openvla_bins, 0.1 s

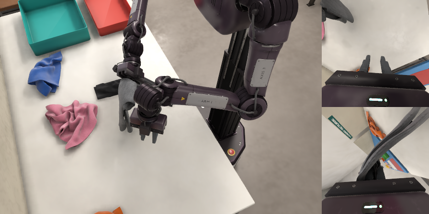R -117 -35 1066, -3 94 -33, 54 29 79, 8. L -42 107 988, -2 65 76, 96 23 -17, 30. Base. Camera 1919, -2 -54 -84

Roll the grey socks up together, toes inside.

127 128 128 128 115 132 17 128 128 128 128 128 128 70 128 128 128
